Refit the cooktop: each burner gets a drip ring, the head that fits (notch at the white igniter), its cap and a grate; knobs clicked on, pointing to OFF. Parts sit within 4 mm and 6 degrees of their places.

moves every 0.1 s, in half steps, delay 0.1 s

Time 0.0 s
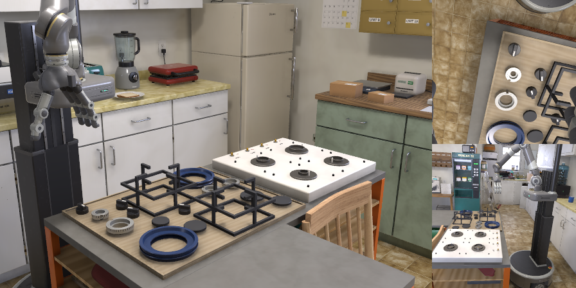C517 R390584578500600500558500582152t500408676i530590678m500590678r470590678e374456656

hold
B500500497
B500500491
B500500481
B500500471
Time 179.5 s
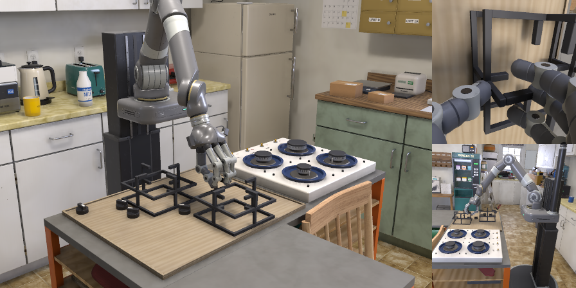C517 R501628590528591470562459434041t500474675i530516675m500539680r470515675e456496676

R513454513500488500500
R535452528498480499500
R553460543499472497500i500499500m500473493r500499500
R570470555499466497500
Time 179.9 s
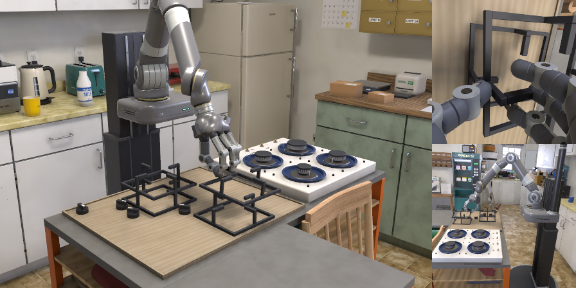C517 R508620595532591475571459443041t500474675i530516675m500539680r470515675e456492681

R577476559498464499500
R582482565499462497500
R585486564499462497500
R585490564499462497500
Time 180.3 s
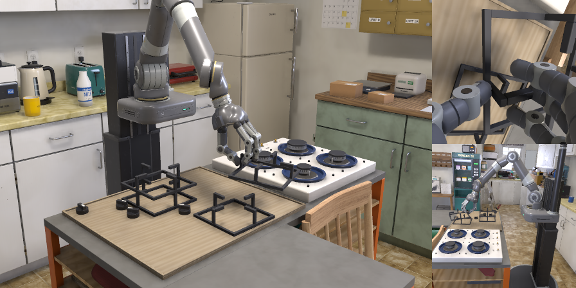C517 R526617609538591485585459465041t500474675i530515675m500538680r470515675e458491683

R586492567499462497500
R584494566499464497500
R584494566500464496500e524512498
R585494564500462496500
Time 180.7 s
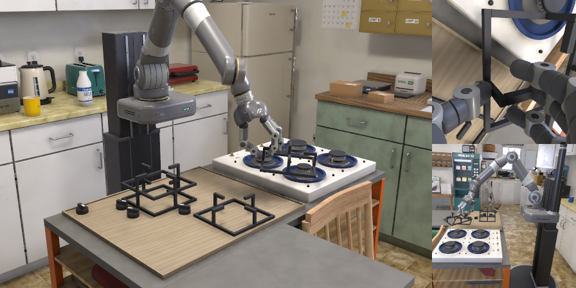C517 R545616624540591496591460491041t500474675i530515675m500539680r470515675e463493684

R587494565500464496500
R584496566500464496500
R584494566500464496500
R585496564500464496500
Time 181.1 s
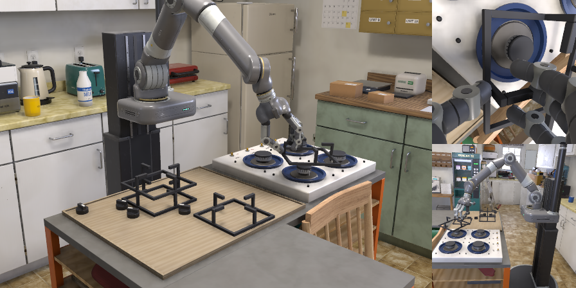C517 R567615640540591509589459519041t500474675i530515675m500538680r470515675e471497682

R587496565500464496500
R586498567500462496500
R584500566500462496500
R582504562502464497500
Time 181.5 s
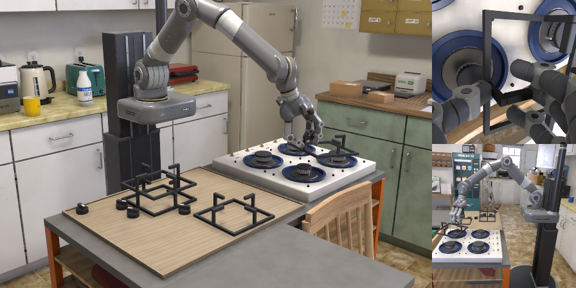C517 R584616653536591519581459542041t500474675i530515675m500538680r470515675e482505681

R579508558502466497500
R566512550500470496500
R551516539500476496500
R533516527502482497500
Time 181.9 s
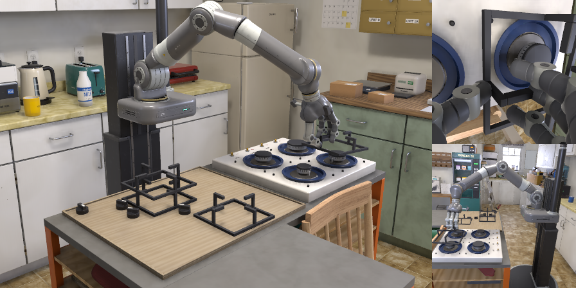C517 R599620665531591527568459560041t500474675i530515675m500538680r470515675e493516680

R520518514502488497500
R507510504
hold
hold
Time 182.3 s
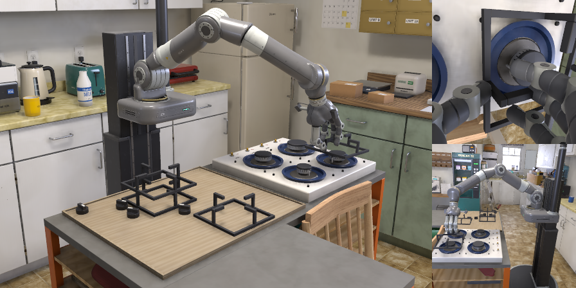C517 R601622666530591528566459563041t500474675i530515675m500539680r470515675e496520680

Rt500516495m500472492
R500498500504500498500
R500506500505500496500
R498518499508500495500
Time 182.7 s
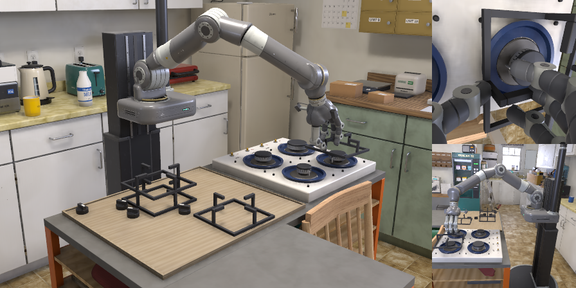C517 R601623666531591529565458563041t500474675i530515675m500538680r470515675e496520679

R498534499509500496500
R498540499510498494500
R499536502
R498524499
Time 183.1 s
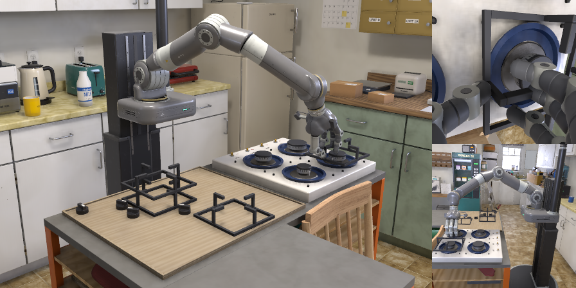C517 R601633666532588534564453561041t500474675i530515675m500538680r470515675e497526675

R499512502
R500504500
R498502499
R498502499
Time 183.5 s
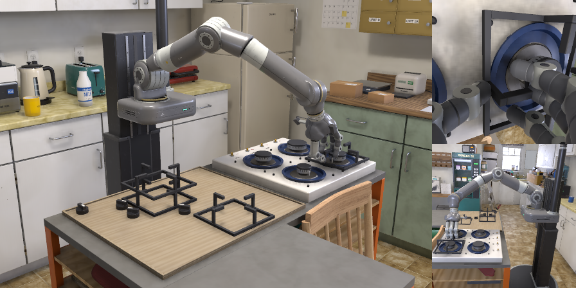C517 R601634667532588534564453561041t500474675i530515675m500538680r470515675e497527674

R498506499
R500508500
hold
R498498499
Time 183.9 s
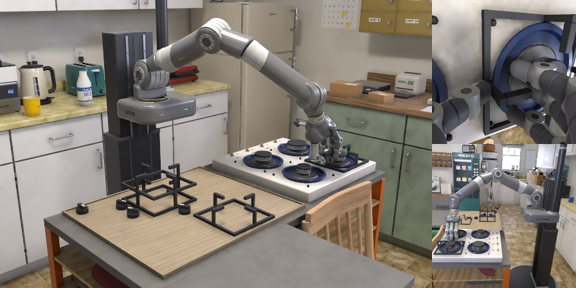C517 R601636666532588534564453561041t500474675i530515675m500538680r470515675e498528674

hold
hold
R499500502500500500500t500512497m500481496
R499498502t500504499m500493499
Rt500499500i500501500m500501500r500501500
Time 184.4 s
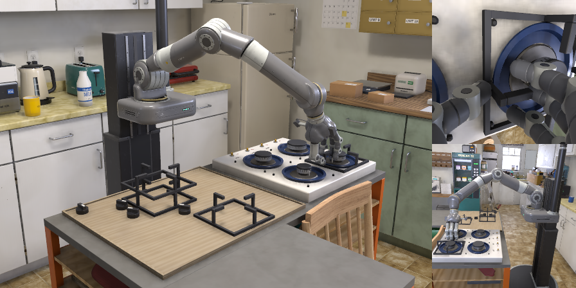C517 R601636666531589533564454561042t500473675i530515675m500539680r470515675e498528675

Rt500498500i500502500m500502500r500502500
Rt500497499i500504500m500503499r500504500
Rt500496499i500505500m500504499r500505500
Rt500487500i500519502m500509498r500519502
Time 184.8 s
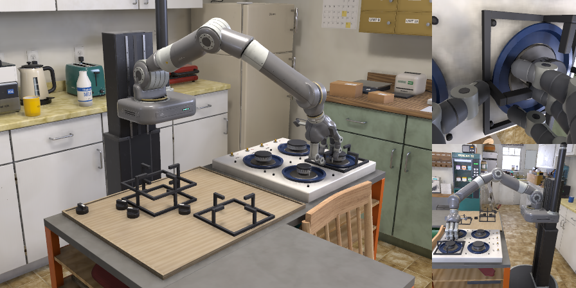C517 R601636667532589534564454561049t500470675i530519675m500542680r470518675e498528674

Rt500488501i500519503m500505499r500519503
Ri500515502m500499499r500516502
R500502500t500496501i500507501m500494499
Ri500504500m500493499
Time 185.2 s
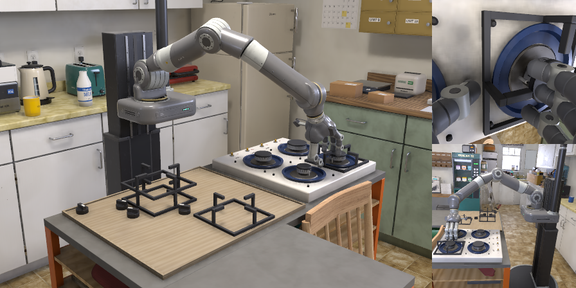C517 R601636667532588534564453561063t500459675i530537678m500546679r470537678e497528674

Rr500502500
Ri500501500
hold
R498490499m500497500
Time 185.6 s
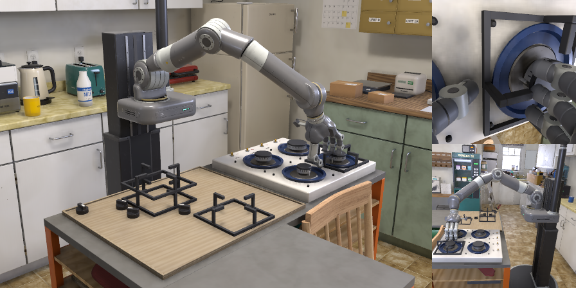C517 R601636667532588534564453561060t500458676i530539678m500541678r470539678e498529674

R498472499
R487452495m500497500e487466511
R467436485
R441436474m500501500
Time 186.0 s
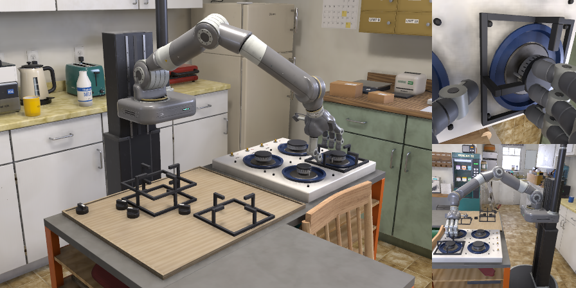C517 R598627665532588534564453561057t500458676i530539678m500539678r470539678e494521676

R418450461m500501500
R408466455
R404476455
R401484455499498502500
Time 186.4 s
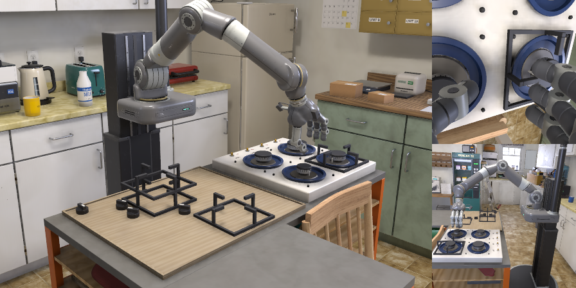C517 R579618656533588533564453561058t500458676i530539678m500539678r470539678e479510673

R399488454
R400490453501500503500
R400492453501500503500
R400496453
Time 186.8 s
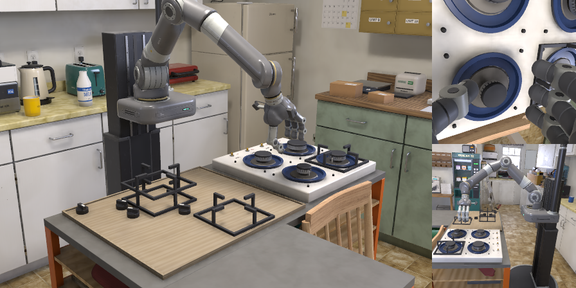C517 R557616646532589533564454562058t500458676i530539678m500539678r470539678e465503672

R399496454
R400496453499500502500
R400496453
R399496454
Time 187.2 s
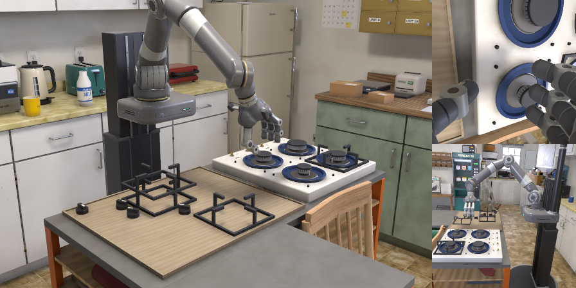C517 R534615636532589532564455562058t500458676i530539678m500539678r470539678e453499671

R400496453e462490501
R402496454501498503500e465492500
R404494455499498502500
R402496454499500502500
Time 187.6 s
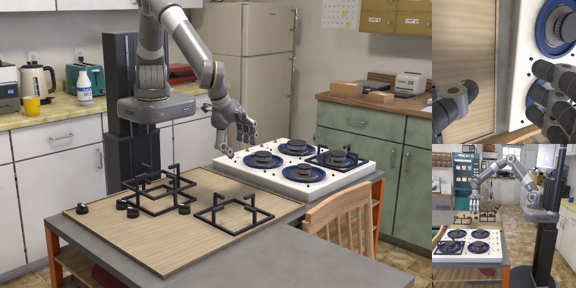C517 R513614626531589532564455563058t500458676i530539678m500539678r470539678e443496671

R400496453
R402496454
R402496454499500502500
R399496454
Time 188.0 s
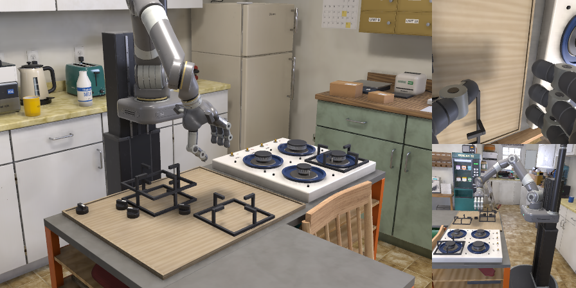C517 R490613616531590531564456563058t500458676i530539678m500539678r470539678e434497670

R402496454
R402498454
R400500453499500502500
R401502455
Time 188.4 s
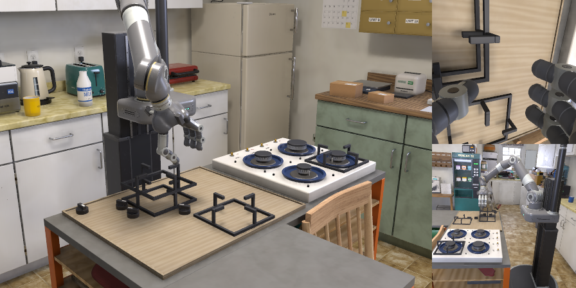C517 R465612605531590531564457563058t500458676i530539678m500539678r470539678e426500667

R401502455
R404508455499500502500
R410514456
R429520467
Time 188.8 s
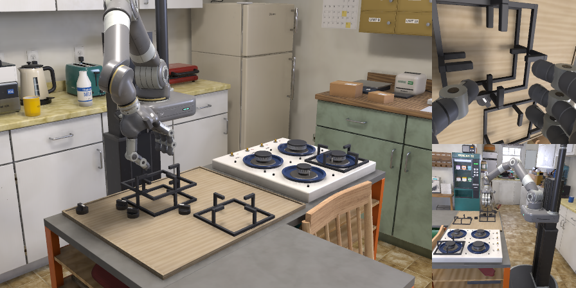C517 R447614596531590530565457563058t500458676i530539678m500539678r470539678e418506662

R452526479
R477522488
R493510496
hold
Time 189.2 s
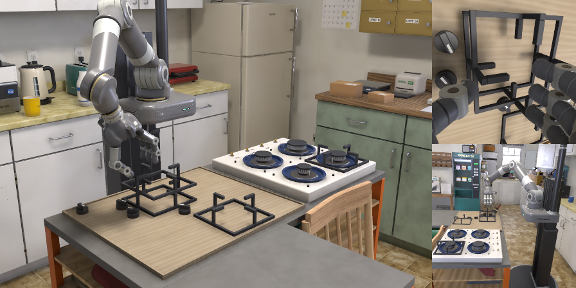C517 R440618593531590530565457563058t500458676i530539678m500539678r470539678e415510659

hold
R500500500
R500502500
R500514500
R499526502
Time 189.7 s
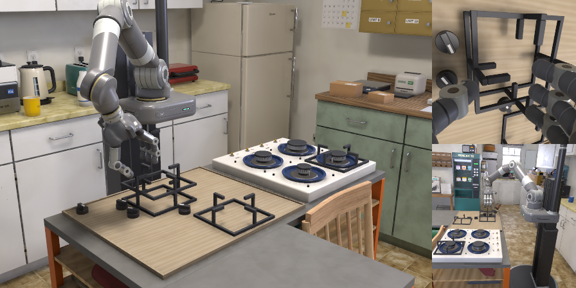C517 R440618593530590530565457563058t500458676i530539678m500539678r470539678e415510659

R500542500
R500548500
R500542500
R500528500
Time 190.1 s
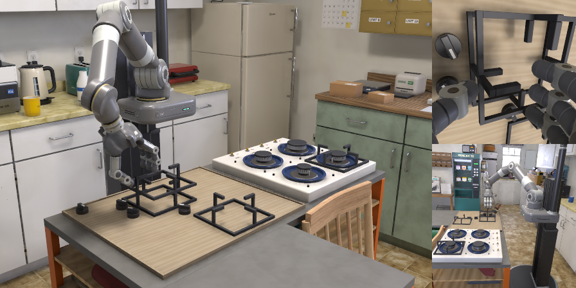C517 R440629593530590530565457563058t500458676i530539678m500539678r470539678e414514656

R502512501
R502504501
R500500500
hold
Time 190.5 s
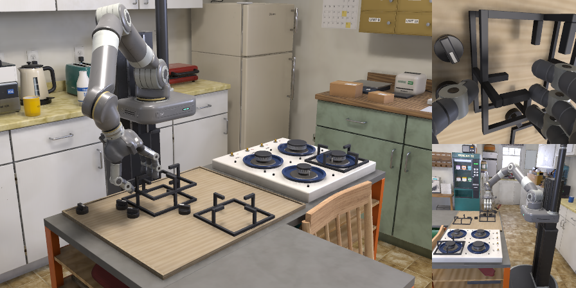C517 R440630593530590530565457563058t500458676i530539678m500539678r470539678e414515656

Rt500504500i500497500m500496500r500496500
Rt500512500i500489500m500488500r500489500
Rt500512500i500489501m500488500r500489501
Rt500512500i500489501m500501500r500489501
Rt500503499i500500499m500497499r500500499
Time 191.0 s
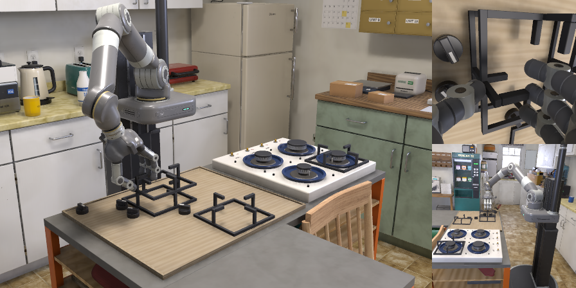C517 R440630593530590530565457563045t500468676i530528678m500535679r470528679e414515656

Rt500510496i500498498m500491497r500498498
Rt500517493i500495497m500484496r500495497
Rt500519493i500493498m500483496r500492498
Rt500519494i500493499m500481496r500493499
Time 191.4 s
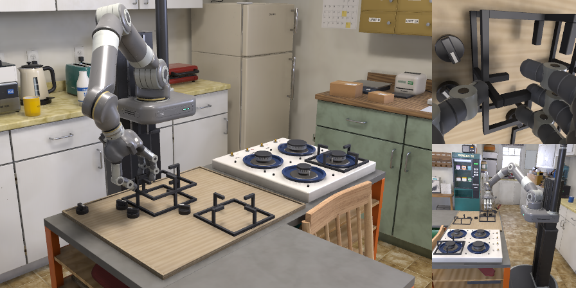C517 R440631593530591530565458563041t500472674i530523676m500536678r470522676e414515656

Ri500495499r500495499
Rt500518494i500496499m500478495
Rr500497500
Ri500498500m500476494r500498500
hold
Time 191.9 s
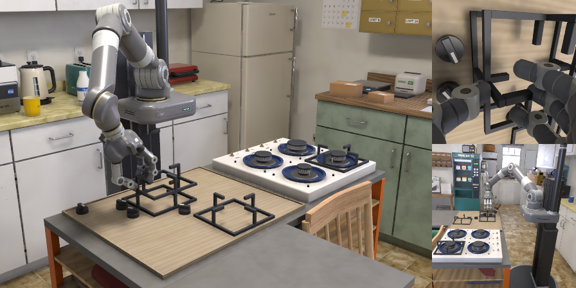C517 R440631593530591530565458563041t500473674i530517675m500537679r470517675e414515656

hold
hold
R502496501
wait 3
R499488502
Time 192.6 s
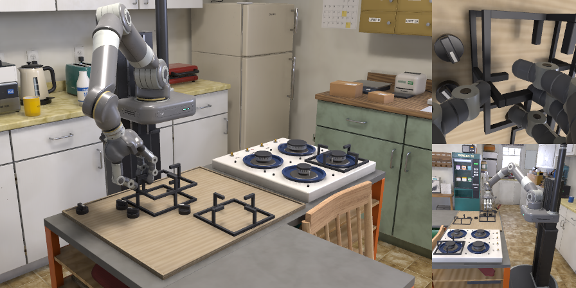C517 R440630593530591530565458563041t500473674i530517675m500537679r470517675e414515656

R502476501
R508462502
R519454507
R545452515t500517495i500499500m500474493r500499500
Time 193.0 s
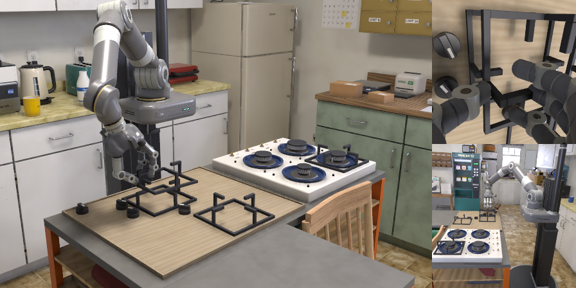C517 R443623594530591529565459563041t500474674i530517675m500538680r470517675e416511659

R572458524
R592470529
R598480530
R602484532
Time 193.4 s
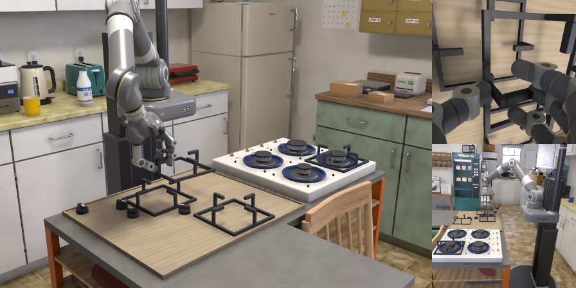C517 R461617599529591529565459564041t500474675i530516675m500538680r470516675e423504663

R603486533
R605490534
R603492533
R602494532502502497500e545496506
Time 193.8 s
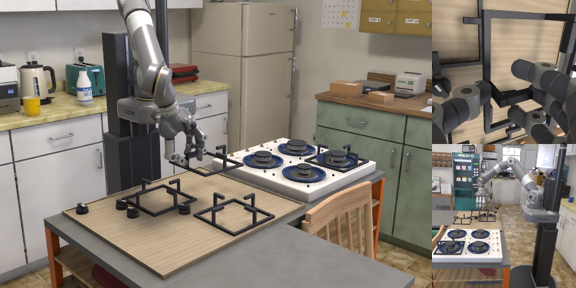C517 R487616607529591529565459563041t500474675i530516675m500538680r470516675e432502665

R602494532
R603494533
R603494533
R602496532
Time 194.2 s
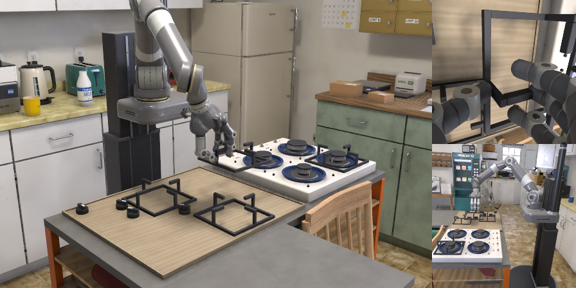C517 R507615613530591529566458563041t500474675i530516675m500538680r470516675e443501666

R604496532
R603496533
R603496533
R603498533
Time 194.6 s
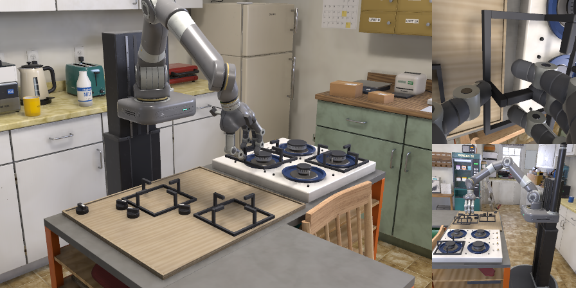C517 R530615620529591529566458563041t500474675i530516675m500538680r470516675e454504666

R603500533
R600504531
R594508530
R582512526
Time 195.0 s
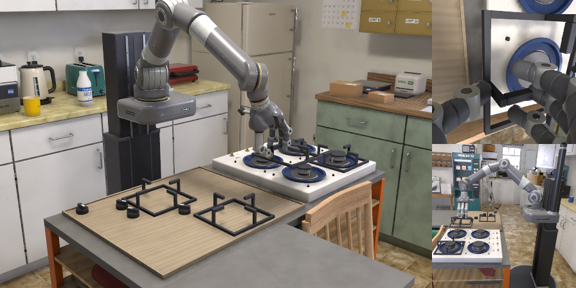C517 R553617627529591530566458563041t500474675i530516675m500538680r470516675e466509666

R565514520t500515495m500473492
R541518513
R522518506
R506510501
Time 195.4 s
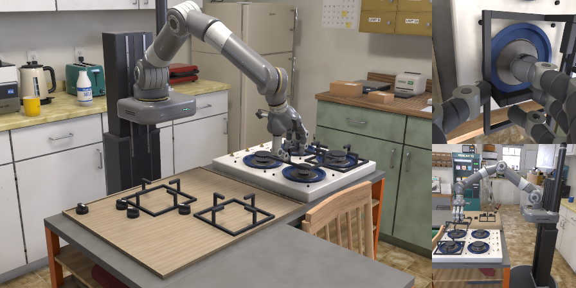C517 R563622631529591529566459563041t500474675i530516675m500538680r470516675e473515665

hold
hold
hold
R500496500
hold
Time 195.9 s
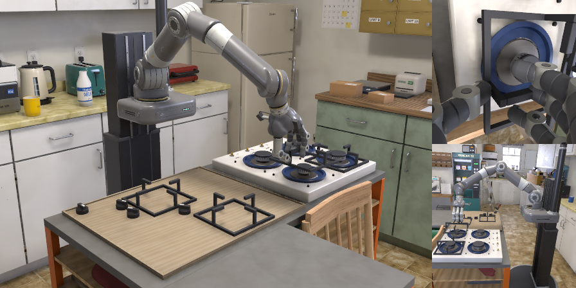C517 R564622631530591529566458563041t500474675i530516675m500538680r470516675e473515665

R500502500504502498500
R498512499505502496500
R497526498506500494500
R495538497506500494500
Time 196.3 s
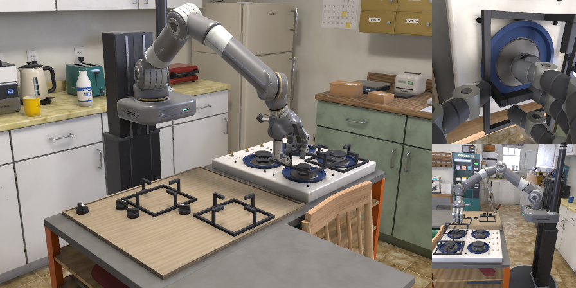C517 R564627631532590531565456561041t500474675i530516675m500538680r470516675e473517663

R497540498505500496500
R499532502
R499518502
R499506502
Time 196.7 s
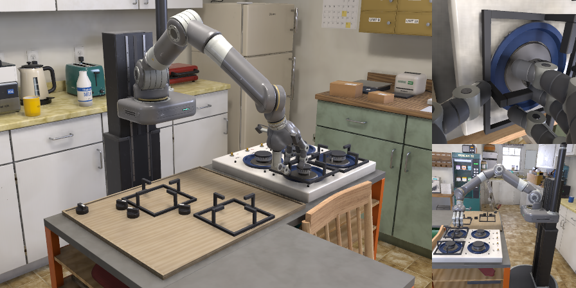C517 R563633631532589532565455561041t500474675i530516675m500538680r470516675e474521660

R498502499
R500502500
R500504500
R500506500
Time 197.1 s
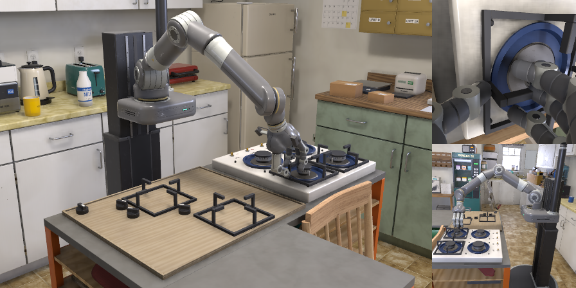C517 R563635630532589532565455561041t500474675i530516675m500538680r470516675e474522660

R498506499
hold
hold
hold
R499498502500500500500t500507498m500485497
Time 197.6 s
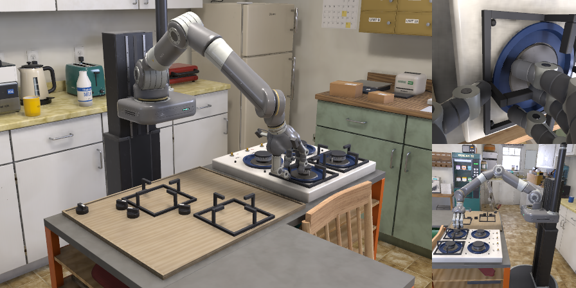C517 R563636630532589532565455561041t500474675i530516675m500538680r470516675e474523659

Rt500501500m500499500
Rt500499500i500502500m500502500r500502500
Rt500498500i500503500m500503500r500503500
Rt500497499i500505500m500504499r500505500
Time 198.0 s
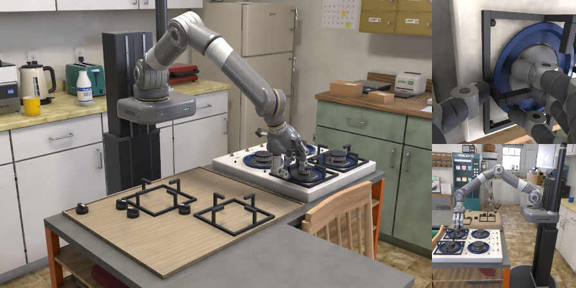C517 R563636630532589532565455561046t500471675i530518675m500541680r470518675e474522660

Rt500492500i500513502m500506499r500514502
Rt500488500i500518502m500507499r500518502
Ri500515502m500502499r500515502
R498502499i500510501m500497499r500509501
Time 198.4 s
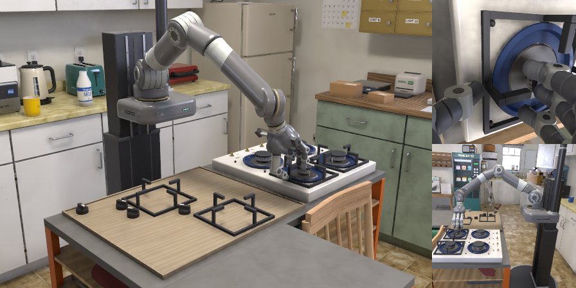C517 R563636630532589532565455561063t500460675i530536677m500546679r470536677e474522659

Ri500505501m500494499r500505501
Rm500494500
R500500500t500499501m500496500
hold
hold
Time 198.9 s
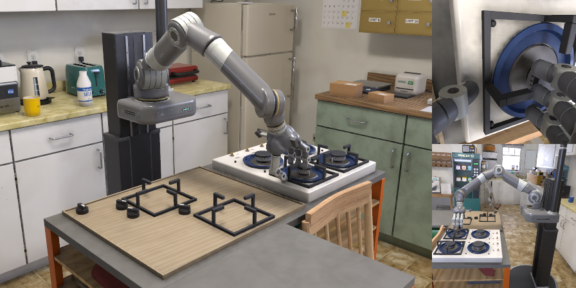C517 R563636630532589532565455561060t500458676i530539678m500541678r470539678e474523659

R500484500m500497500
R496464500500504500500
R475448487500520500500
R454446473500540500500m500500499
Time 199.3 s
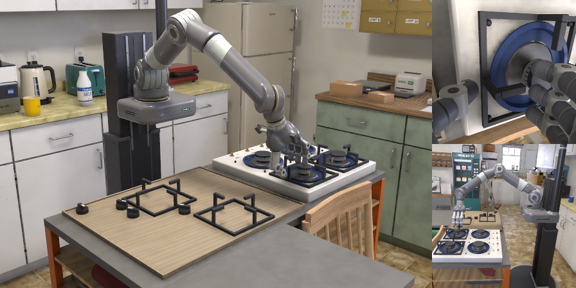C517 R561630629534589530569455557058t500458676i530539678m500539678r470539678e471517662

R432458458500552500500m500501500
R420474450499556502500m500501500
R416488446499558502500e457448530
R414494445500558500500e463458527
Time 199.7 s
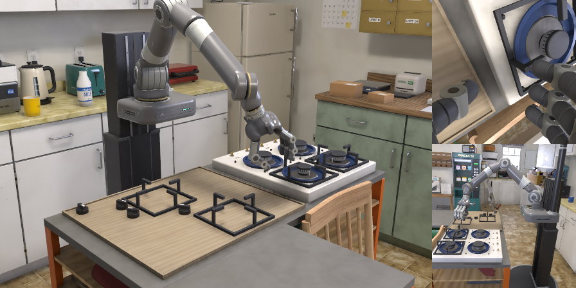C517 R545623619543590512586456523058t500458676i530539678m500539678r470539678e460504668

R413498446500556500500
R414500445499554502500
R416504446501556503500
R416506446501558503500
